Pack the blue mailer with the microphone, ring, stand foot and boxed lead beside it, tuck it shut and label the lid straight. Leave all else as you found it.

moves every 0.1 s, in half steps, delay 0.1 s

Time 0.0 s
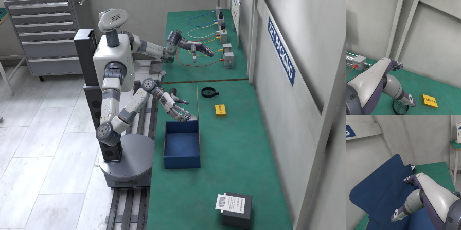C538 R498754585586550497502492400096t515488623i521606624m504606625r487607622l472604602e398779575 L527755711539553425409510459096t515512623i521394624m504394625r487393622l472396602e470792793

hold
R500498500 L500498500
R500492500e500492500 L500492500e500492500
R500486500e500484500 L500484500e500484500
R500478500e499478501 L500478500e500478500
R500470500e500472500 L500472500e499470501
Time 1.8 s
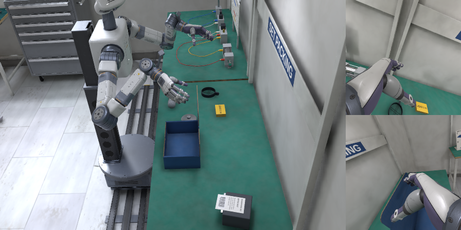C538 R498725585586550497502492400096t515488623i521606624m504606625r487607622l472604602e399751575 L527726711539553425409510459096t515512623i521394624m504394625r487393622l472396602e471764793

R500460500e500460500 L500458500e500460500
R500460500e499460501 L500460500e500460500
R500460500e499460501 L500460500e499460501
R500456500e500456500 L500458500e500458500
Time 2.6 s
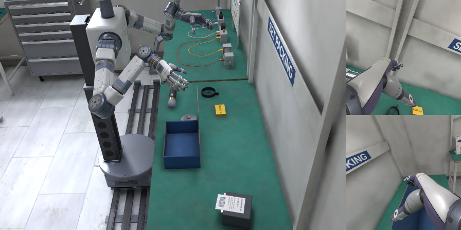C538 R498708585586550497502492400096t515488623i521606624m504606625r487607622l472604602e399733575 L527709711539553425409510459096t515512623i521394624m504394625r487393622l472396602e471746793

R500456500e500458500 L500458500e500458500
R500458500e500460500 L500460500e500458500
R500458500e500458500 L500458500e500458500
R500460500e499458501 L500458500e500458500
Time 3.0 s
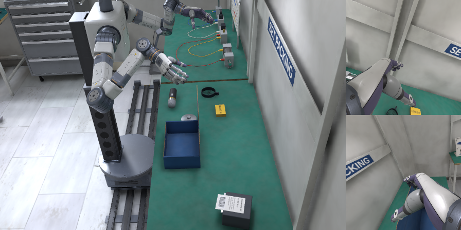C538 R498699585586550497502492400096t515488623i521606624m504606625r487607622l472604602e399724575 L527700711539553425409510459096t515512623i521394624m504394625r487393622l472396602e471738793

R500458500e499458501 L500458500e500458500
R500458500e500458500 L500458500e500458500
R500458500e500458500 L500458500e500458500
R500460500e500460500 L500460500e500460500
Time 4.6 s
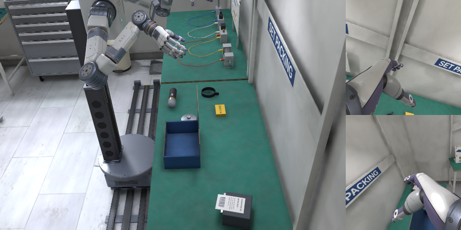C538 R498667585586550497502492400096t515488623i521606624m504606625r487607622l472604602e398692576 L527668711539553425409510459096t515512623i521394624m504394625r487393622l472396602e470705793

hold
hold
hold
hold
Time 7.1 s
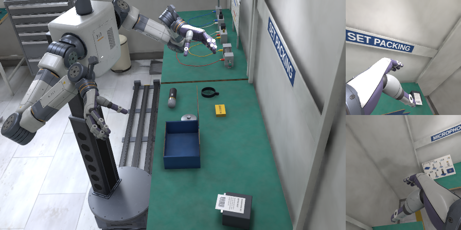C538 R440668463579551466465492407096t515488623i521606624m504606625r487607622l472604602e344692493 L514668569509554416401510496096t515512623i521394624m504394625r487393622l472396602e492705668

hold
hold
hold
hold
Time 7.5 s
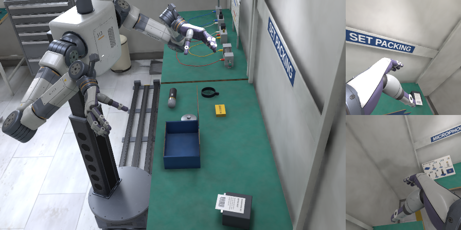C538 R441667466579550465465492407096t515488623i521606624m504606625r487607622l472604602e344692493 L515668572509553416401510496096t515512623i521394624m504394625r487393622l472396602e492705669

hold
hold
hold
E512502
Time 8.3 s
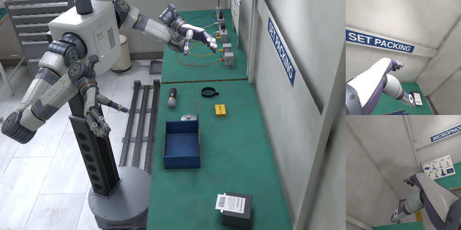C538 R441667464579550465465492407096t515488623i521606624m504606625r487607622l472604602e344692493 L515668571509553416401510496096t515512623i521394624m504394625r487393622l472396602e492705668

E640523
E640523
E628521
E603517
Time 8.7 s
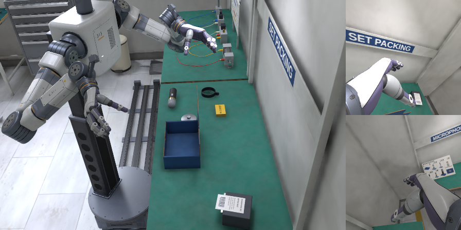C538 R441667465579550465465492407096t515488623i521606624m504606625r487607622l472604602e344692493 L515668571509553416401510496096t515512623i521394624m504394625r487393622l472396602e492705668

E568511
hold
hold
hold
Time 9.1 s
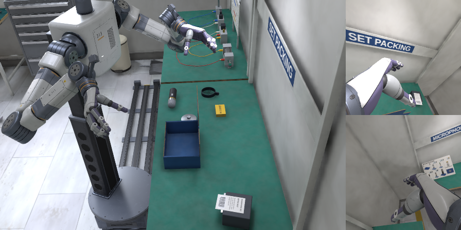C538 R441667465579550465465492407096t515488623i521606624m504606625r487607622l472604602e344692493 L515668571509553416401510496096t515512623i521394624m504394625r487393622l472396602e492705668

hold
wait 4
Li501500500r500511501l500502501
Li502500500m501500500r500542494l502524507
Lm502500500r502564467l506554496
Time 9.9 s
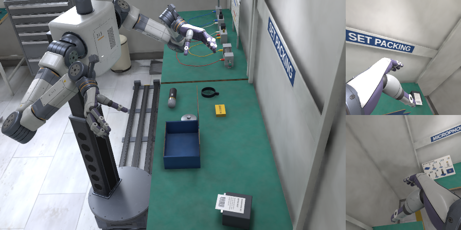C538 R441667465579550465465492407096t515488623i521606624m504606625r487607622l472604602e344692493 L515668571509553416401510496096t515512623i521394624m504394625r487395622l472396603e492705668

Li502500500r503552448l507561468
Lr502524456l504538454
Ll502512463
Lr500500495l500500483
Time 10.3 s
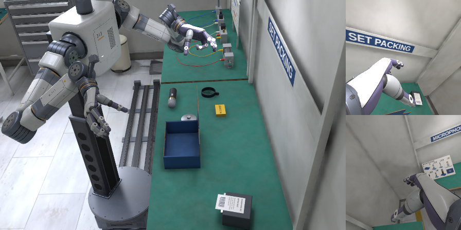C538 R441667465579550465465492407096t515488623i521606624m504606625r487607622l472604602e344692493 L515668571509553416401510496096t515512623i524395624m506394625r490461575l478462577e492705668

Lt500499500i500501500m500501500r500499495l501500494
L513516515506492502500t500488501i500515501m500512500
L532542537514482503500
L541560554520476503500t500488501i500507500m500512500
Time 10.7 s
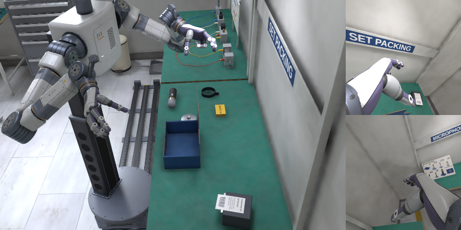C538 R441667465579550465465492407096t515488623i521606624m504606625r487607622l472604602e344692493 L516669572510555417401509494096t515509624i524399625m506397625r490460567l479461560e492705669

L541566564524474501500i500503500m500505500
L531568569524476499500m500501500e490506551
L519570569524480499500t500493500i500505500m500502500r500500499l500499499e487506557
L509570570524484499500t500499500i499500500m501500500r500500499l500499500e481508561
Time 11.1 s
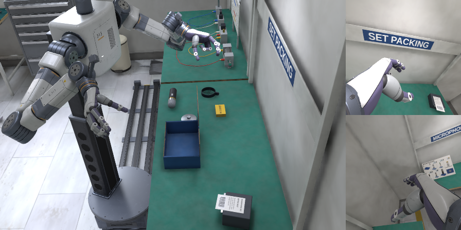C538 R441667465579550466465492407096t515488623i521606624m504606625r487607622l472604602e344692493 L524683585523567429403511478074t515497625i524409625m506408625r490460566l479461559e490707678

L501572572524486499500t500495500i500502500m500504500e475510563
L493574572522488499500t500503500i500499500m500501500r500500501l500500501e471510567
L489574573522490499500t500502500e467506570
L485574571522494497500e463502572
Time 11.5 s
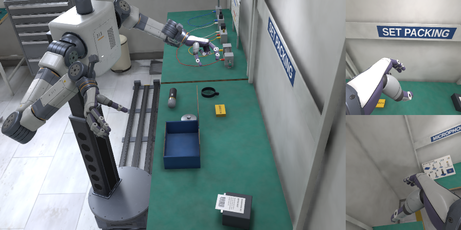C538 R441667465579550466465492407096t515488623i521606624m504606625r487607622l472604602e344692493 L525698601531577444406516470068t515494625i524411625m506410625r490460566l479460559e485709692

L479574569522496497500i500499500e461500574
L475572567520498499500e459496572
L473572567518498499500e457490572
L469574568518500499500e455484572
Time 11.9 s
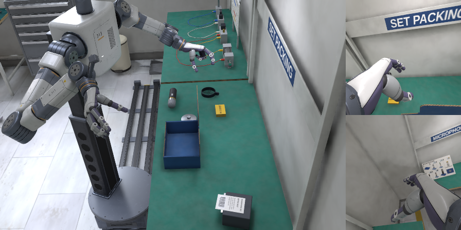C538 R441667465579550466465492407096t515488623i521606624m504606625r487607622l472604602e344692493 L521714616534584458407522470071t515496625i524410625m506410625r490460567l478461560e477709707

L467574566518500499500e457478568
L467574564516502499500
L463576566516504499500
L461574564516504501500
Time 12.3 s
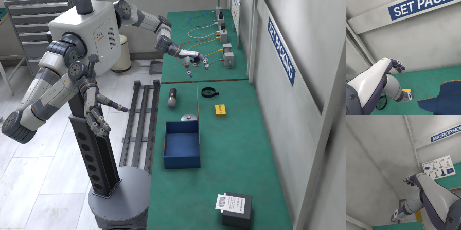C538 R441667465579550465465492407096t515488623i521606624m504606625r487607622l472604602e344692493 L515730631535588468407527473071t515496625i524410625m506410625r490460567l478461560e467704722

L459572564516504501500
L459572562516504501500
L459572562516506501500
L457572562514506501500
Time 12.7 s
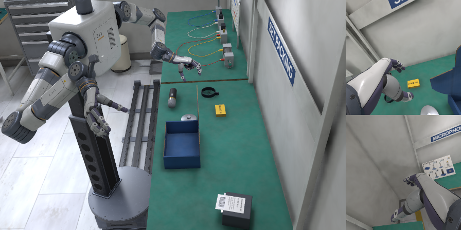C538 R441667465579550466465492407096t515488623i521606624m504606625r487607622l472604602e344692493 L505747646533592479406529480071t515496625i524410625m506410625r490460567l478461560e457696734

L453572562514508503500
L451570562514508503500
L451568560512508503500e489472519
L451568562512508505500
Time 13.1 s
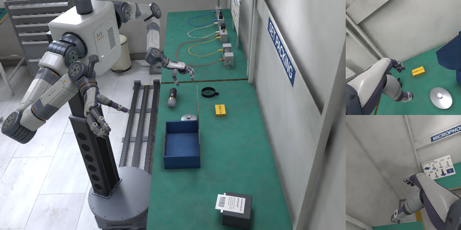C538 R441667465579550465465492407096t515488623i521606624m504606625r487607622l472604602e344692493 L495763660531594486405529489071t515496625i524410625m506410625r490460567l478461560e453690740

L451568562512510505500
L447566561512510505500
L445564563512510505500
L445562563512510507500
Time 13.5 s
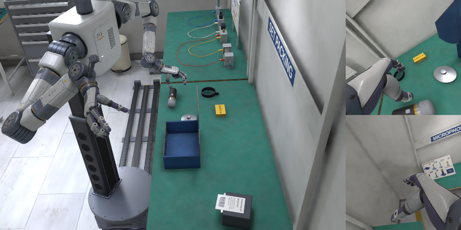C538 R441667465579550465465492407096t515488623i521606624m504606625r487607622l472604602e344692493 L484777673527596493404527498071t515496625i524410625m506410625r490460567l478461560e450687742

L445562563512512507500
L458548546510508506500
L481522521
L496504504
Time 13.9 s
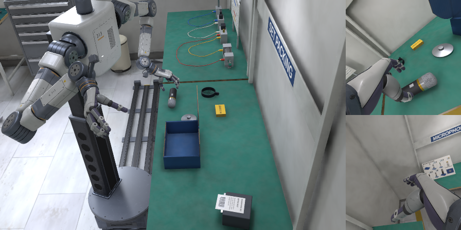C538 R441667465579550465465492407096t515488623i521606624m504606625r487607622l472604602e344692493 L474787684523597498403523506072t515496625i524410625m506410625r490460567l478461560e448687743

L500500500500500500500
hold
hold
L506530500t500496500i500504500m500504500
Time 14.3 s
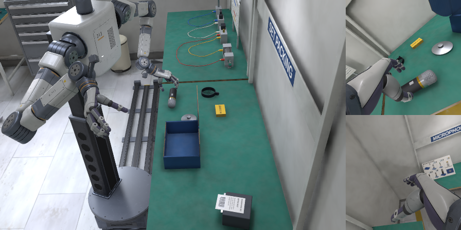C538 R441667465579550465465492407096t515488623i521606624m504606625r487607622l472604602e344692493 L474788684522597498403522506072t515496625i524410625m506410625r490460567l478461560e448687743

L510560502t500492500r500500499l500500499
L512568501t500497500m500504500l501500500
L510560500t500491500i500505500m500505500l501500499
L506546498t500501500i500501500m500501500l501500500
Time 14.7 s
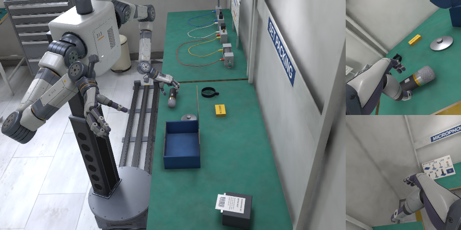C538 R441667465579551465465492407096t515488623i521606624m504606625r487607622l472604602e344692493 L475798685522597498403522506062t515491625i524414625m506413625r490460566l478461559e446694741

L504534500
L504518500l500500501
Li500499500
L500500500t500501500
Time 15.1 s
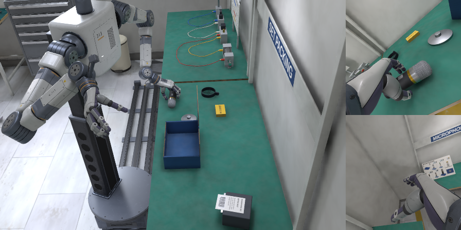C538 R441667465579550465465492407096t515488623i521606624m504606625r487607622l472604602e344692493 L476805684522597498403522506061t515491625i524415625m506415625r490460566l479461559e444700738

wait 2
Lt500496500i500505500m500505500
hold
Li500505500m500505500
Lt500496500i500505500m500505500
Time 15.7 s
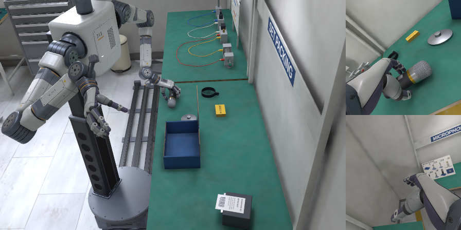C538 R441667465579550465465492407096t515488623i521606624m504606625r487607622l472604602e344692493 L476805684522597498403522506056t515489625i524418625m506418625r490460566l479461560e444700738

Li500505500m500505500
Lt500496500i500505500m500505500
Lt500496500i500505500m500505500
Lt500496500i500501500m501500500
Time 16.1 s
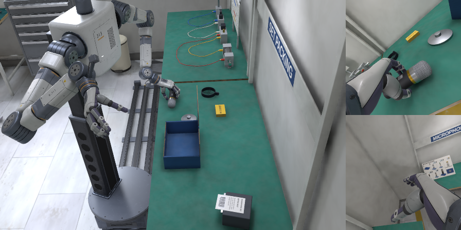C538 R441667465579550465465492407096t515488623i521606624m504606625r487607622l472604602e344692493 L476805684522597498403522506047t515485625i524423626m506423625r490460566l479461560e444700738

Lt500500499i500501500m500501500
Lt501487498i499507499m500506498r500500499l500500499
Lt502474494i499514497m499514496r500500497l500500497
Lt503465490i498518496m499518494
Lr500500497l501500497
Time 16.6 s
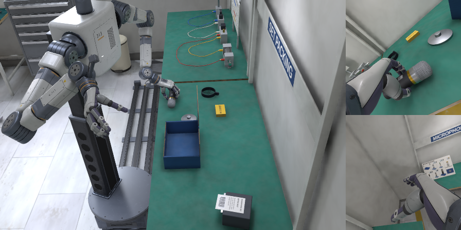C538 R441667465579550465465492407096t515488623i521606624m504606625r487607622l472604602e344692493 L476805684522597498403522506042t515483624i524426625m506426625r490460565l479461559e444700738

Lt503464489i498519495m500518494r500500497l501499498
Ll501499498
Lr500500497l500500498
Ll500500498
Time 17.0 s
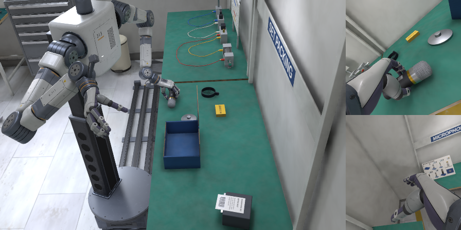C538 R441667465579550465465492407096t515488623i521606624m504606625r487607622l472604602e344692493 L476805684522597498403522506040t515482624i523427625m506427625r490460561l479460555e444700738

L500498500r500499497l500500498
L500482500e512486503
L500462500r500499498l500499498
L502432496
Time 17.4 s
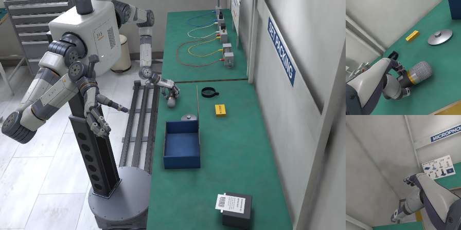C538 R441667465579550465465492407096t515488623i521606624m504606625r487607622l472604602e344692493 L476804684522598498403522506040t515482624i523427625m507427625r490459558l479460553e445699739

L501414488
L506420460t503463488i498517496r500499499l500499499
L511440429500500498500
L516462405500500496500
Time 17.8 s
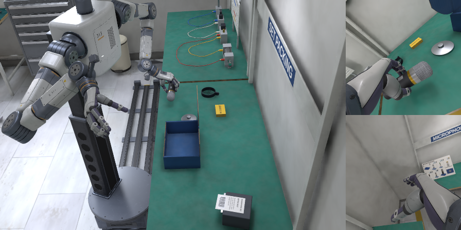C538 R441667465579550465465492407096t515488623i521606624m504606625r487607622l472604602e344692493 L477789681522597498403522506040t515482624i523427625m507427625r490459557l478459552e448690742

L519476397r499499499
L519486393500500496500e500580454
L517486393e503582444
L517486393498498496500e503580438
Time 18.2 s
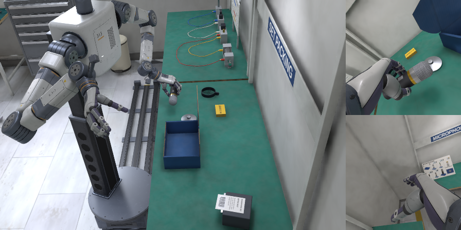C538 R441667465579551465464492407096t515488623i521606624m504606625r487607622l472604602e344692493 L481783657525597499403525506040t515482624i523427625m506427625r490457556l478458551e448707732

L517486395
L517486395500500496500
L517484397500500496500
L517484395e510562411
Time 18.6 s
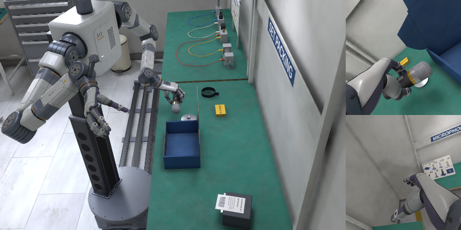C538 R441667465579551465464492407096t515488623i521606624m504606625r487607622l472604602e344692493 L484781638527596499404527505040t515482624i523427625m506427625r490457556l478458551e448719721

L517486397500498498500e514554405
L517486395500498496500e513548401
L517484395e511540399
L517484395498500496500e511532399
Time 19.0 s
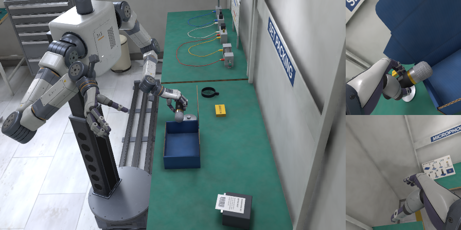C538 R441667465579551465464492407096t515488623i521606624m504606625r487607622l472604602e344692493 L488779616529596499404529504040t515482624i523427625m506427625r490457556l478458551e450731701

L517484395e509524397
L515486393500500496500e509518393
L515488399500500496500e509510397
L512512417e504506416
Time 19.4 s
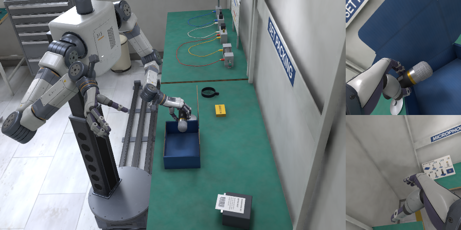C538 R441667465579551465464492407096t515488623i521606624m504606625r487607622l472604602e344692493 L493776591531595499405531504040t515482624i523427625m506427625r490457556l478458551e453737674

L509532440
L505528470
L502508492498500498500
hold
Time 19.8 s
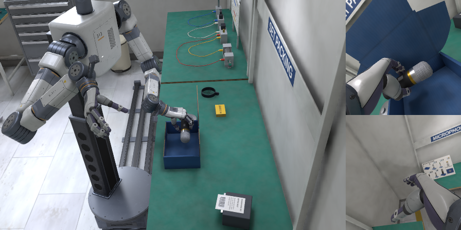C538 R441667464579551465464492407096t515488623i521606624m504606625r487607622l472604602e344692493 L494780580532595499405532504040t515482624i523427625m506427625r490457556l478458551e452738665

hold
hold
L504530500
L508562500
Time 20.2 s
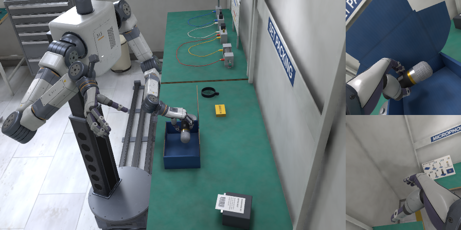C538 R441667465579550465465492407096t515488623i521606624m504606625r487607622l472604602e344692493 L494780580533594498406533503040t515482624i523427625m506427625r490457556l478458551e452738666

L508574502
L508568502e495500484
L506562502e497500482
L508554500e497500482
